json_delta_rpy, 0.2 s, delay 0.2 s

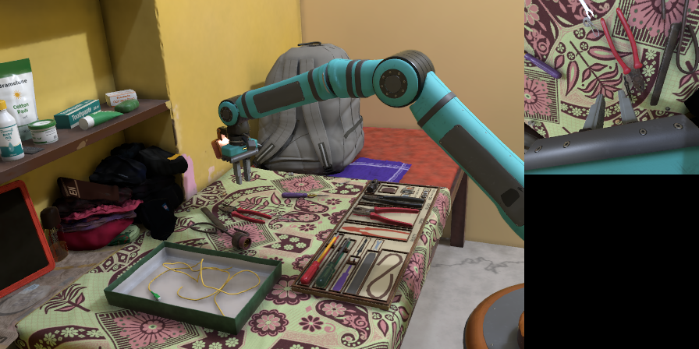R 681 -743 98, 0 0 -100, 88 47 0, 24. Base. Camera 931 830 725, -18 -91 -36, -97 23 -8

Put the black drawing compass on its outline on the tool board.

{"arm": {"position": {"x": 3.3, "y": -1.4, "z": -13.7}, "rotation": {"roll": -0.1, "pitch": -0.4, "yaw": 0.7}}}
